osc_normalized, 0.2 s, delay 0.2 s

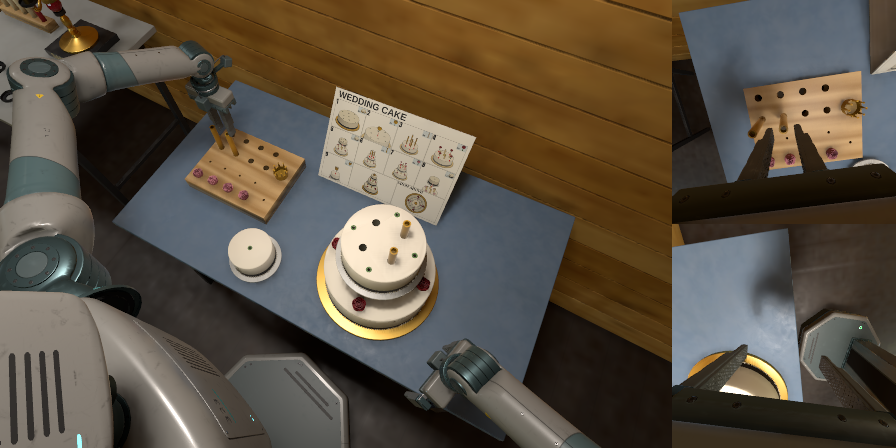R 424 -239 152, 0 14 -99, -100 1 0, 128. L 552 645 176, 0 0 -100, 26 -97 0, 36. Base. Camera 231 -172 1116, 30 33 -90, 69 -72 -3

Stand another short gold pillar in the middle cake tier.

[0.000, 0.000, 0.000, 0.000, 0.000, 0.000, -1.00, -0.001, -0.002, -0.109, 0.000, 0.000, 0.000, 0.43, 0.000, 0.000, 0.000]
